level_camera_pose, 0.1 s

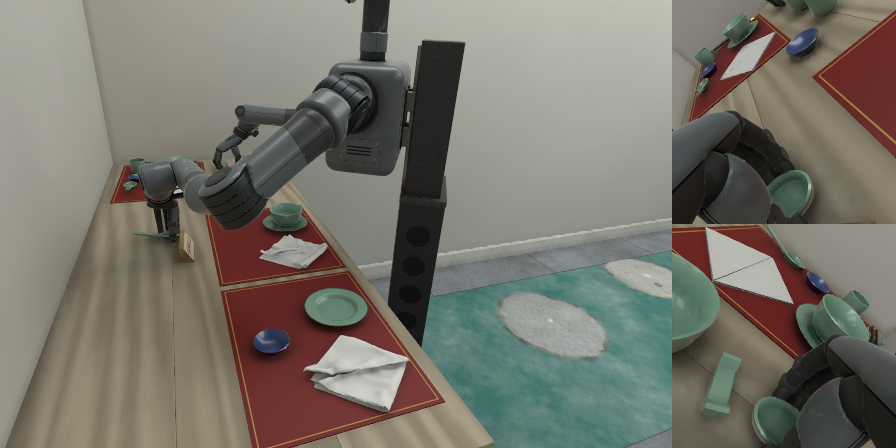R -414 522 1618, 0 100 -1, -92 0 -39, 37, tips 17 18 124, 26 71 125, 6 72 125, -15 69 121. L -426 523 1023, 0 100 0, 36 0 -93, 37, tips 17 -21 123, 26 -74 124, 6 -74 124, -15 -70 121. Base. Camera 1319, 2 42 91, 100 -5 0
R397631655500600499408500461037t500500500i500500500m500500500r500500500 L394631506500600500536500407037t500500500i500500500m500500500r500500500 B500500500

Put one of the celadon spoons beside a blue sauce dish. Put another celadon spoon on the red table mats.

R396631654500600499408500461020t501509498i500495499m500497499r500497500 L394631506500600500536500407020t500491498i500505499m500504499r500502500
